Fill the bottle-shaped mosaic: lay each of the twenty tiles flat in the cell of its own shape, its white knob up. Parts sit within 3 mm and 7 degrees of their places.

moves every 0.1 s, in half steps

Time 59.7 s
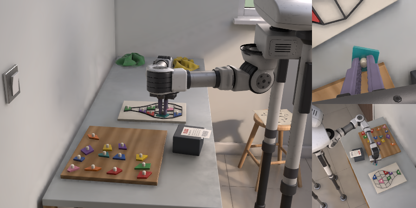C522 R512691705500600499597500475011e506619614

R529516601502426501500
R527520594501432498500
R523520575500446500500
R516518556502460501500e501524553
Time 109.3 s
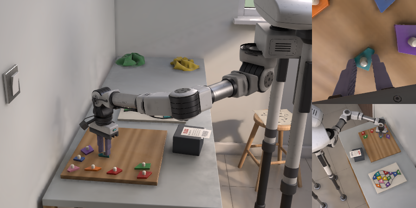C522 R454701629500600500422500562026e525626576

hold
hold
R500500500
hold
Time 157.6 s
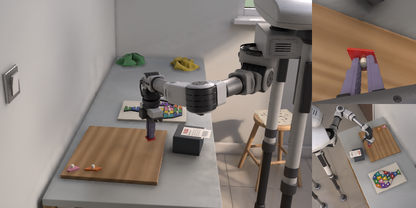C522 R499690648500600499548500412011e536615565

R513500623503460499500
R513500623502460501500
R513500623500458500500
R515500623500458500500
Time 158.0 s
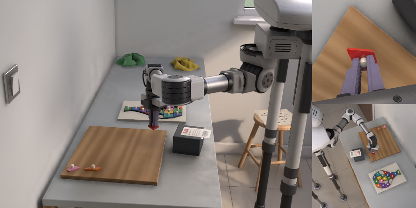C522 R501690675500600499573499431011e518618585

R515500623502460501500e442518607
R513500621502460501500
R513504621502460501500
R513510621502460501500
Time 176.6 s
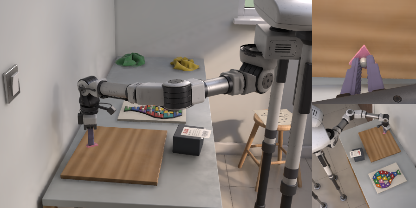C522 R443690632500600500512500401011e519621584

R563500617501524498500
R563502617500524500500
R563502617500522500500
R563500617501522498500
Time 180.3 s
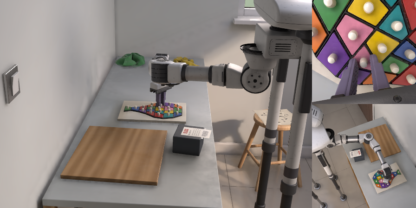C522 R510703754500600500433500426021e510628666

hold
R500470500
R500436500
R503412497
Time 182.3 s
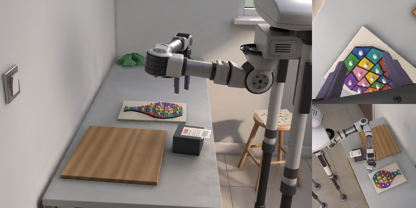C522 R532670721500600499433500426060e504610636

hold
hold
hold
hold
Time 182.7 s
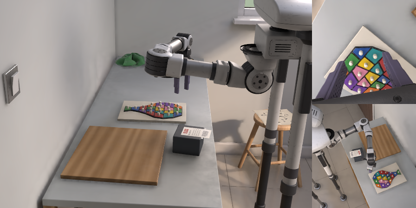C522 R532670722500600499433500426060e504610637

done
